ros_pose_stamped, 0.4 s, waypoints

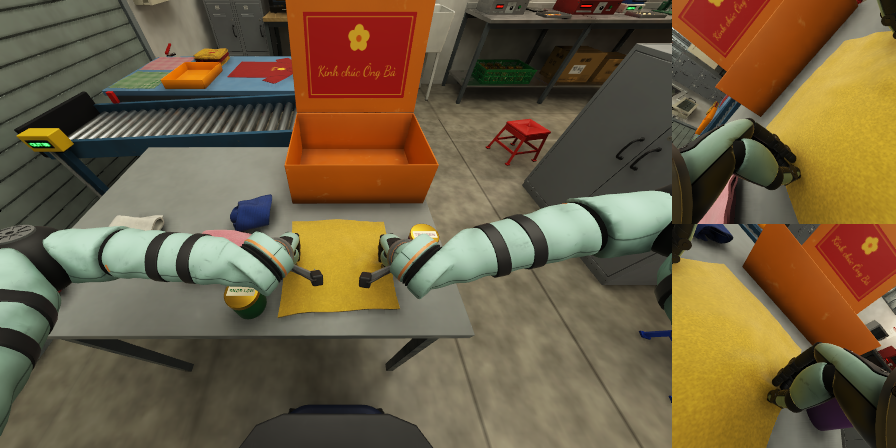R 477 -109 18, 5 0 -100, 100 0 5, 6, tips 13 29 105, 17 47 106, 3 49 105. L 479 95 19, 5 0 -100, -100 0 -5, 4, tips 13 -28 104, 17 -46 106, 3 -44 106. Base. Head 0 36. Camera 213 0 473, 64 0 -77, 0 -100 0
right_pose: {position: {x: 0.4768, y: -0.1088, z: 0.0181}, orientation: {x: 0.705, y: 0.708, z: 0.019, w: 0.017}}
right_gripper: {position: 0.0064}
right_thumb: {thumb_x: 0.0129, thumb_y: 0.0289, thumb_z: 0.1048}
right_index: {index_x: 0.0173, index_y: 0.0467, index_z: 0.1056}
right_middle: {middle_x: 0.0035, middle_y: 0.0492, middle_z: 0.1052}
left_pose: {position: {x: 0.4790, y: 0.0950, z: 0.0194}, orientation: {x: -0.708, y: 0.706, z: -0.016, w: 0.019}}
left_gripper: {position: 0.0042}
left_thumb: {thumb_x: 0.0128, thumb_y: -0.0284, thumb_z: 0.1045}
left_index: {index_x: 0.0175, index_y: -0.0460, index_z: 0.1056}
left_middle: {middle_x: 0.0032, middle_y: -0.0443, middle_z: 0.1058}
base: {forward: 0.0000, left: 0.0000, turn_left: 0.000}
head: {pan: 0.001, tilt: 0.621}

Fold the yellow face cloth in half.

right_pose: {position: {x: 0.4768, y: -0.1082, z: 0.0157}, orientation: {x: 0.705, y: 0.708, z: 0.019, w: 0.017}}
right_gripper: {position: 0.0000}
right_thumb: {thumb_x: 0.0129, thumb_y: 0.0364, thumb_z: 0.1041}
right_index: {index_x: 0.0174, index_y: 0.0388, index_z: 0.1041}
right_middle: {middle_x: 0.0034, middle_y: 0.0408, middle_z: 0.1046}
left_pose: {position: {x: 0.4790, y: 0.0952, z: 0.0179}, orientation: {x: -0.708, y: 0.706, z: -0.016, w: 0.019}}
left_gripper: {position: 0.0006}
left_thumb: {thumb_x: 0.0127, thumb_y: -0.0364, thumb_z: 0.1045}
left_index: {index_x: 0.0174, index_y: -0.0414, index_z: 0.1055}
left_middle: {middle_x: 0.0032, middle_y: -0.0419, middle_z: 0.1056}
base: {forward: 0.0001, left: 0.0002, turn_left: 0.000}
